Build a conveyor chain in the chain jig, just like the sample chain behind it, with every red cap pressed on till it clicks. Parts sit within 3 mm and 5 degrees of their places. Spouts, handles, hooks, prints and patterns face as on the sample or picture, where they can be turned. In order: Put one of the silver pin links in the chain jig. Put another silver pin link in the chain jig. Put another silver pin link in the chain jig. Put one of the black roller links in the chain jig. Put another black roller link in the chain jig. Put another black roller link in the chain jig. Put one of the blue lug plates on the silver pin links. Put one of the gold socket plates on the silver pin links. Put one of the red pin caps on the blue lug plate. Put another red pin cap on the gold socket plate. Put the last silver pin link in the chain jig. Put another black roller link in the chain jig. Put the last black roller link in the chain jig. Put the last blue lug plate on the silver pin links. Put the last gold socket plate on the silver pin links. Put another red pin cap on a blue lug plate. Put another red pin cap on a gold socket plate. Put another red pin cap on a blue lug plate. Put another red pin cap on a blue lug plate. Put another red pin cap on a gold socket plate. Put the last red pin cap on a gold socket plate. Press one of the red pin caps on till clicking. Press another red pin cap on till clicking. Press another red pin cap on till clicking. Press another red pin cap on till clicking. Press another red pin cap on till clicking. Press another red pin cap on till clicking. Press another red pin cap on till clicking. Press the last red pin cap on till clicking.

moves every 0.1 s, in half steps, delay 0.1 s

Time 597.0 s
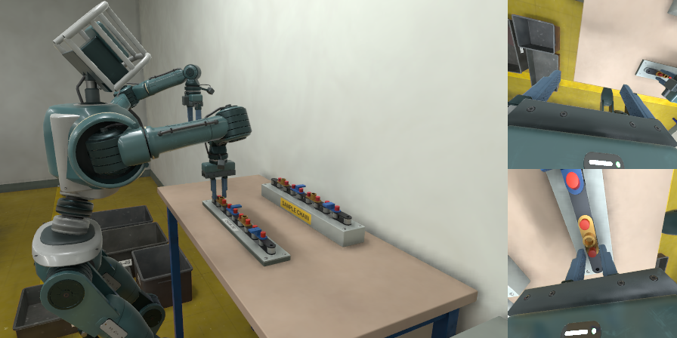C514 R471602558501600499409501458026e487527488 L438549633500600500543500410110e367518636

R498478500
hold
R500498500
hold
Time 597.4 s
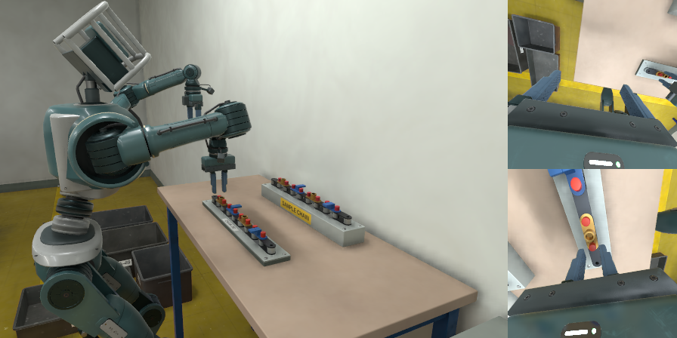C514 R471598558501600499409500458026e487526488 L438549633500600500543500410110e367518636

hold
R500500500500500500474
R500502500
R500506500
R500508502e498498502
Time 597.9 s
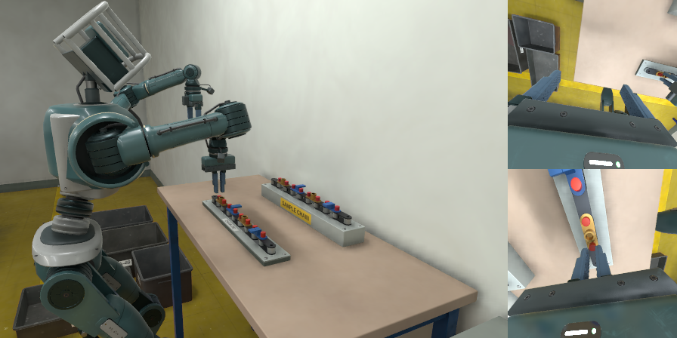C514 R471598558501600499409500458004e487526488 L438549633500600500543500410110e367518636

R500506502e498500504
R500506500e500500500
R498512500500500502500e500504502
R500520500
